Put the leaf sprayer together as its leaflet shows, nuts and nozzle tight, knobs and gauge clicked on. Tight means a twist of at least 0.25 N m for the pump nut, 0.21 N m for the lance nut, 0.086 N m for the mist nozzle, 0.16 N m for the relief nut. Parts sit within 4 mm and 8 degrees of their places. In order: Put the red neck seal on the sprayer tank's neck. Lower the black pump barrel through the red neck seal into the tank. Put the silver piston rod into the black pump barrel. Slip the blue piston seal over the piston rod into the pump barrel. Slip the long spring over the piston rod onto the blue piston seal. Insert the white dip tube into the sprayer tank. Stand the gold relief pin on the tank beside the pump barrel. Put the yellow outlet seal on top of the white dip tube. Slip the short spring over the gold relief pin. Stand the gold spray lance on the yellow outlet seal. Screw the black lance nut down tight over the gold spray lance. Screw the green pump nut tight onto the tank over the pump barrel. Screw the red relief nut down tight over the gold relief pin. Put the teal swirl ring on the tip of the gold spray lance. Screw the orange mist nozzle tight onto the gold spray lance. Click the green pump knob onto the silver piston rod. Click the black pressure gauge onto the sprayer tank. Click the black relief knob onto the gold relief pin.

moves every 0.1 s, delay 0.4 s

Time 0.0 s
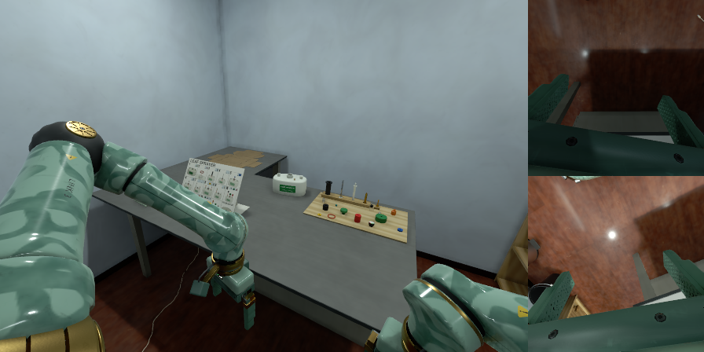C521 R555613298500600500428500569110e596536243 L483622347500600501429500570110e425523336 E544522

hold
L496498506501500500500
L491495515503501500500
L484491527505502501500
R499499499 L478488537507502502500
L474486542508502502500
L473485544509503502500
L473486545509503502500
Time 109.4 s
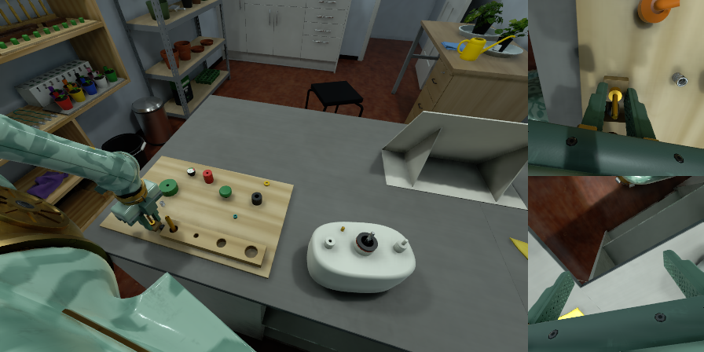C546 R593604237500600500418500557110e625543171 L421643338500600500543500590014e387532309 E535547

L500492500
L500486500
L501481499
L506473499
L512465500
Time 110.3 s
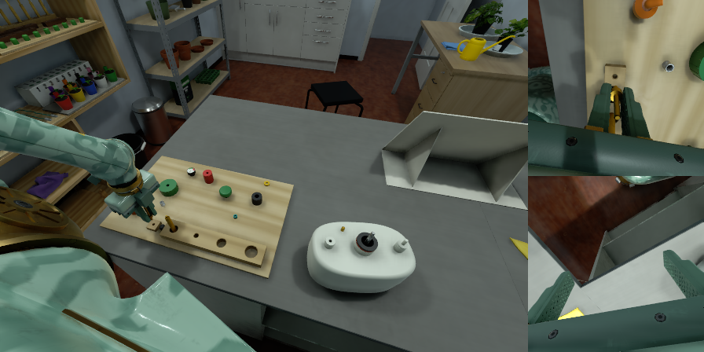C546 R593604237500600500418500557110e625543172 L423630338500600500543500590014e386523305 E535547

L553489497
L555493496
L555493494
L555493493501501500500
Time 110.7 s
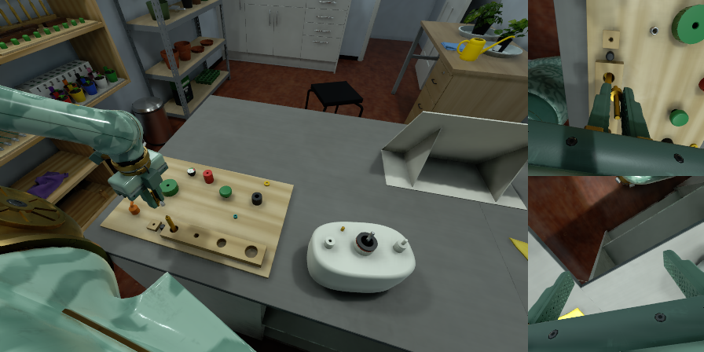C546 R593604237500600500418500557110e625543172 L438615337500600500543500590014e386522305 E535547

L555493492
L554493491
L553493489
L554493487
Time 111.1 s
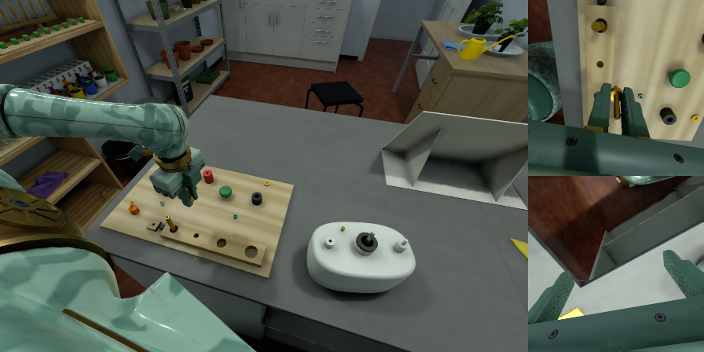C546 R593604237500600500418500557110e625543172 L462612335500600500543500590014e393545317 E535547

L554493486
L553493485
L551493483
L551493482
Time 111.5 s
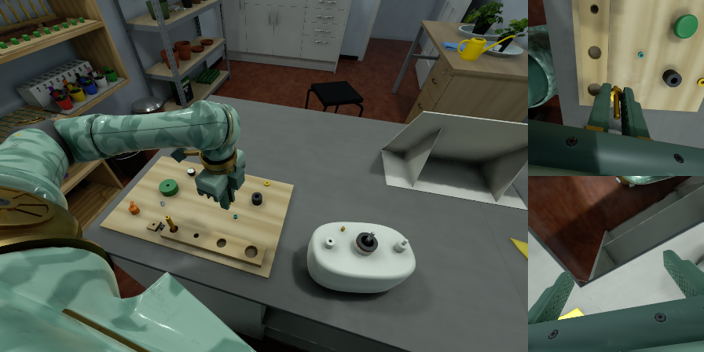C546 R593604237500600500418500557110e625543172 L486610330500600500543500590014e415565329 E535547

L551493480
L550493480501500499500
L549493478e556499499
L548495477e553501494
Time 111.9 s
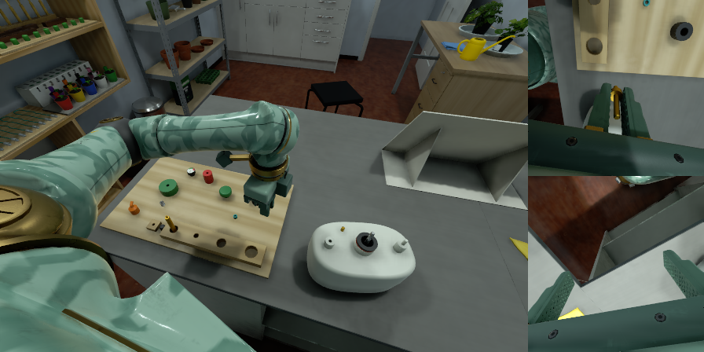C546 R593604237500600500418500557110e625543172 L509607322499600500543501590014e441567337 E535547

L540506480e541508490
L529516486e527515487
L514519493
L503516498
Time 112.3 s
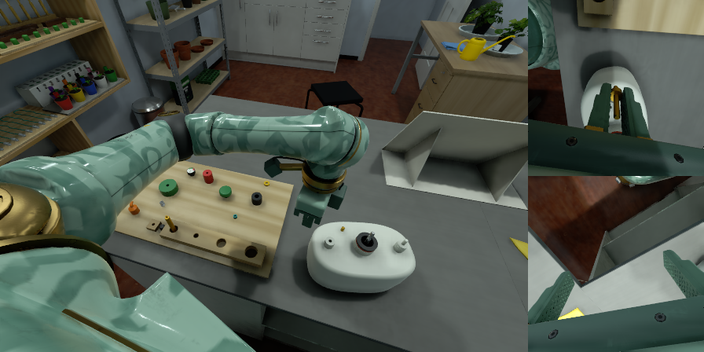C546 R593604237500600500418500557110e625543172 L530604313499600501543500590014e465566337 E535547

L499510500
hold
hold
hold
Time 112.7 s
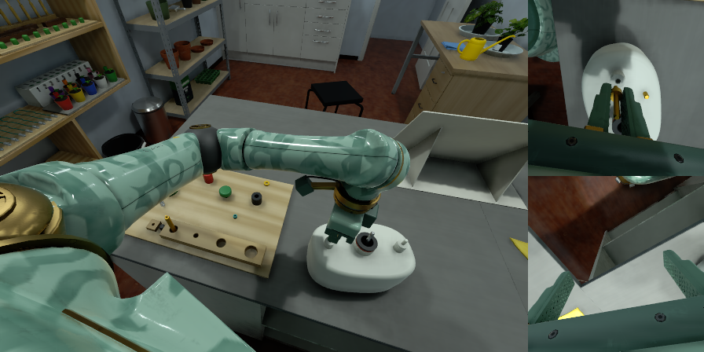C546 R593604237500600500418500557110e625543171 L538612309499600501543500590014e473572333 E535547

L498501501
L498502502
L499502502
L500503501
L501506500
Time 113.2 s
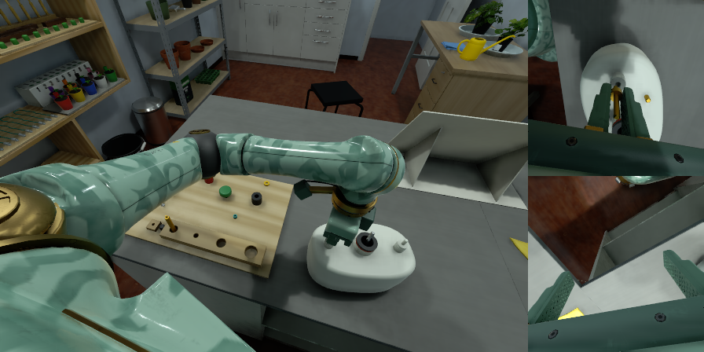C546 R593604237499600500418500557110e625543171 L538612310500600500543500590014e472573332 E535547

L502508499
L501505499
hold
hold
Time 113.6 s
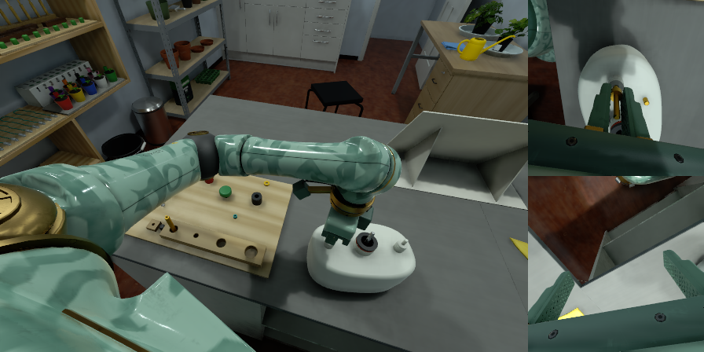C546 R593604237499600500418500557110e625543171 L538614310500600500543500590014e471574332 E535547

L499503500
L499506500
hold
hold
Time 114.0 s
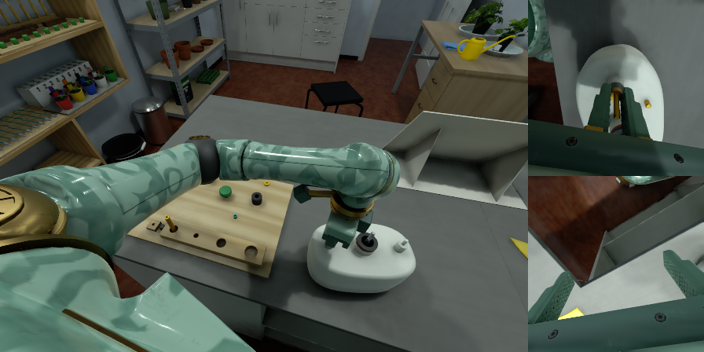C546 R593604237500600500418500557110e625543171 L539615310500600500543500590014e472575331 E535547

L500501500500500500519
hold
hold
hold
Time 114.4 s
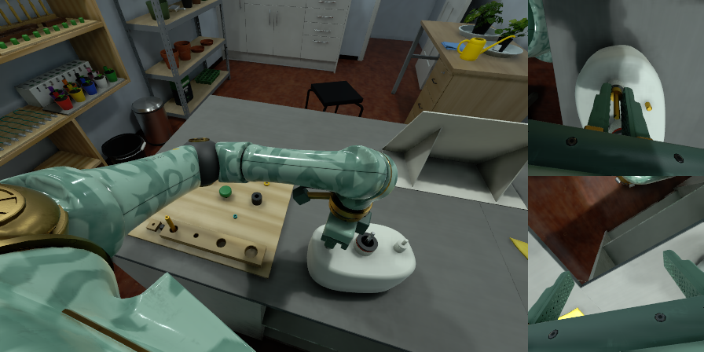C546 R593604237500600500418500557110e625543172 L538617310500600500543500590014e471576331 E535547

hold
L499496500
L499491500
L500485500
L500479499e504486506
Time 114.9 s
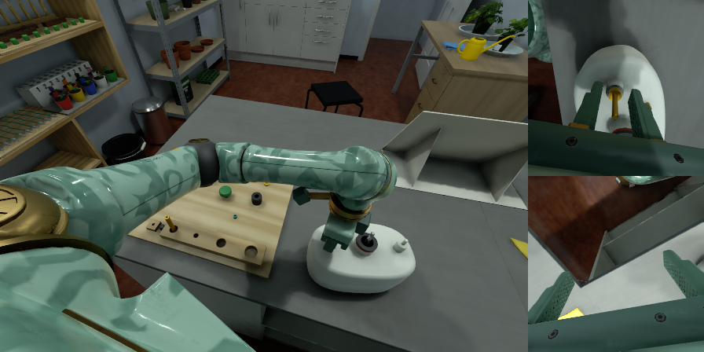C546 R593604237499600500418500557110e625543171 L538617310500600500543500590033e471576331 E535547

L499474499e504482507
L499471501e504477509
L495472509e498477510
L491477517
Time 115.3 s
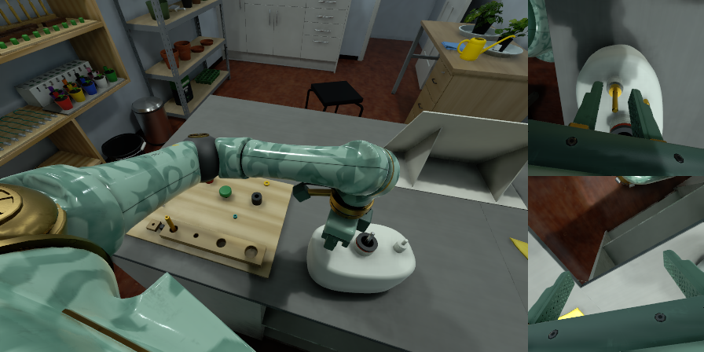C546 R593604237500600500418500557110e625543171 L538612310500600500543500590033e472572333 E535547

L486493528
L482510536
L480520539
L480523539e473522495
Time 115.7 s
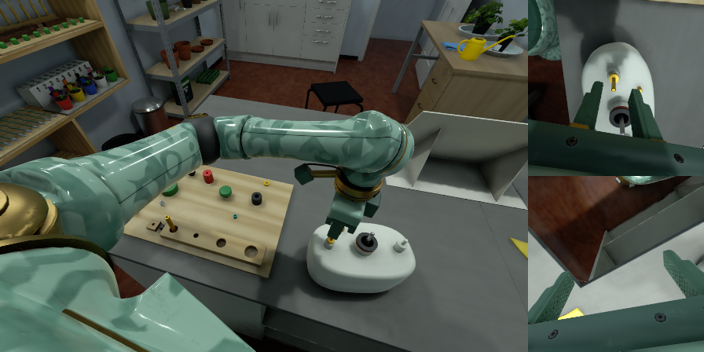C546 R593604237499600500418500557110e625543172 L537600313500600500543500590033e470563337 E535547

L480523538e476522493
L480523539e478520492
L480523540
L480523539
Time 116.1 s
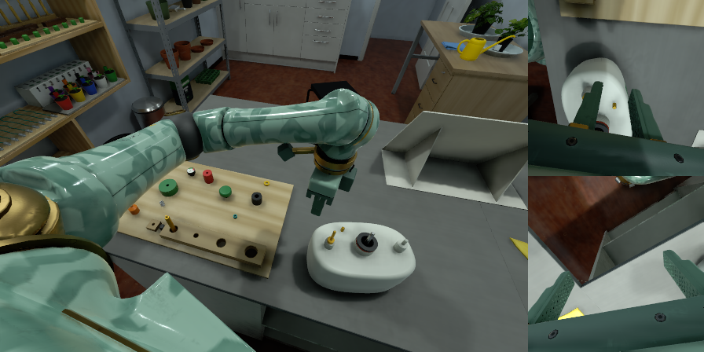C546 R593604237499600500418500557110e625543171 L529605328500600500543500590033e459569337 E535547

L481523539
L481523539
L480523539
L480523539
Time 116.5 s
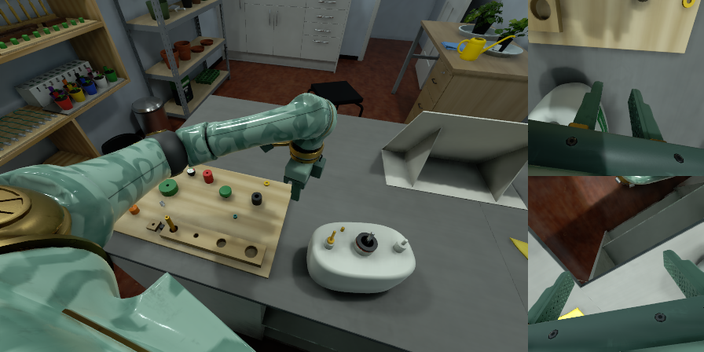C546 R593604237499600500418500557110e625543171 L519617347500600499543501590033e450576333 E535547

L481523539
L482522537
L486523530
L491523520
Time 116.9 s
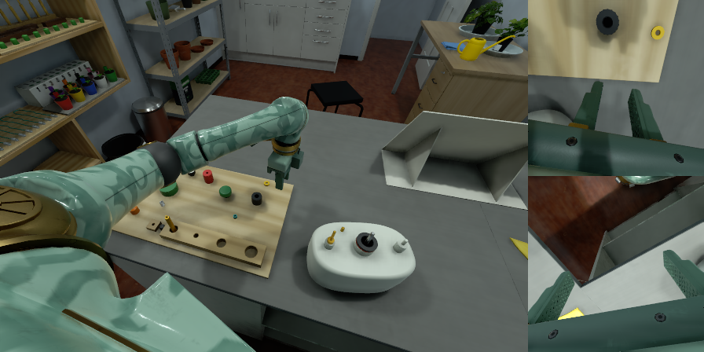C546 R593604237500600500418500557110e625543171 L512626363500600499543501590033e448580331 E535547

L496517510
L499511503
L501506499
L501502499
